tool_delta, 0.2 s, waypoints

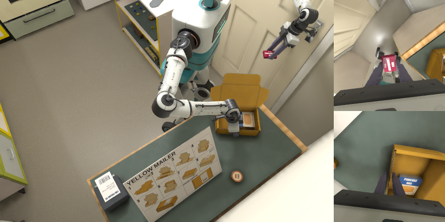R 329 1114 490, 30 95 -2, 8 0 100, 20. L 547 969 896, -31 95 2, -7 0 -100, 46. Base. Camera 1961, -2 87 49, 100 3 0

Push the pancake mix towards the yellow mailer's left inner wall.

R496501470500500499500 L500500500500500500497
